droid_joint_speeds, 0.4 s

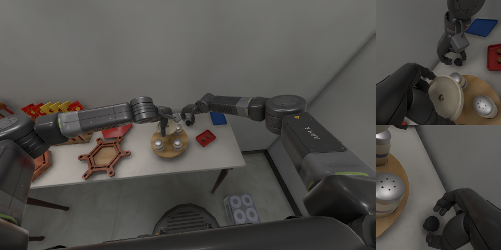R joints 77 20 -106 62 83 -29 7, 600 -64 43, 0 0 -100, 77 64 0, 44, tips 15 17 125, 24 76 125, 6 76 125, -10 40 66, -21 39 60. L joints 77 33 -89 110 44 -68 63, 474 48 165, 0 0 -100, -94 35 0, 61, tips 16 4 125, 14 -99 125, 7 -45 62, -10 -43 56, -22 -42 51. Torso joints 347. Base. Head -6 50. Camera 75 -8 653, 63 -6 -78, -10 -99 0

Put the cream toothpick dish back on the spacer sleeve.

[-0.04, -0.02, 0.01, -0.06, 0.01, 0.02, -0.04, 0.54, 0.000, 0.000, 0.000, 0.000, 0.000, 0.000, 0.000, 0.000, 0.000, 0.000, 0.000, 0.000, 0.000, 0.000, 0.000, -0.05, 0.00, -0.02, -0.02, -0.06, 0.03, 0.01, 0.53, 0.000, 0.000, 0.000, 0.000, 0.000, 0.000, 0.000, 0.000, 0.000, 0.000, 0.000, 0.000, 0.000, 0.000, 0.000, 0.000, 0.000, 0.000, 0.000, 0.00, 0.00]
